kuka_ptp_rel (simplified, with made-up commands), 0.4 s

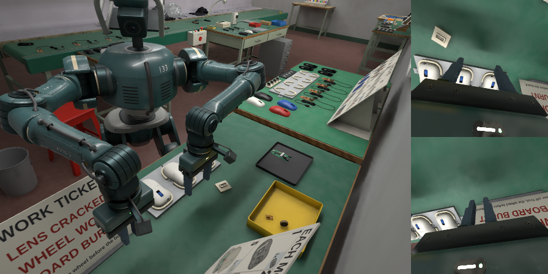R joints 102 24 -103 60 104 -91 10, 589 -187 103, -2 0 -100, 41 -91 -1, 18. L joints 105 13 -102 78 -74 85 -93, 502 24 95, 0 0 -100, 41 -91 0, 70. Torso joints 256. Base. Camera 931 -212 601, -71 41 -57, 46 89 7

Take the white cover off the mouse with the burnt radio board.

R: PTP_REL {A1 -0.37, A2 -0.43, A3 0.10, A4 -2.59, A5 -0.17, A6 -0.34, A7 -2.07}
L: PTP_REL {A1 0.56, A2 -9.99, A3 0.32, A4 1.11, A5 1.28, A6 -2.22, A7 10.65}
